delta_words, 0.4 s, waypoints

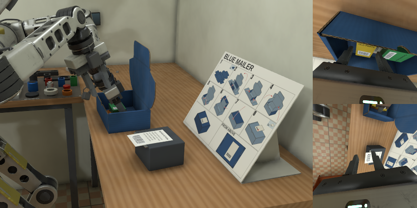R -153 315 965, 31 94 16, 70 -34 63, 38. L -110 481 1193, 43 89 14, -32 0 95, 68. Base. Camera 527, 1 35 94, 100 -2 0

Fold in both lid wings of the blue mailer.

R up 1 away 1 tipaway 0 L left 20 up 90 away 40 tipnear 10 ccw 13 tipleft 1 close 6 B500500500
